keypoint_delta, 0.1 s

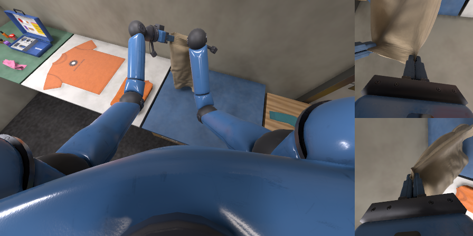R 110 451 638, 14 62 77, -20 78 -59, 7. L -36 451 686, 63 52 58, -74 19 64, 6. Base. Head -6 67. Camera 1737, 0 92 39, 100 0 0

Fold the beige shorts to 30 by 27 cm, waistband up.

R499499500501501498502494504 L500500504498500502504498496 B500500500
